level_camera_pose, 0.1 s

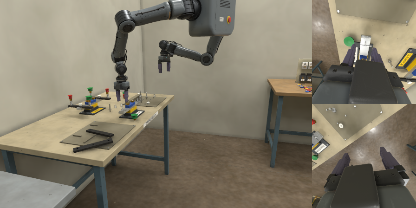R 63 273 1925, 0 100 0, 66 0 75, 94. L -236 401 1510, 0 100 -2, -92 0 38, 48. Base. Camera 544, -1 28 96, 100 3 0
R516568731500600500566500575094 L441600628500600498408500538048 B500500500

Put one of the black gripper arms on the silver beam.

L439599620501600498403501523048
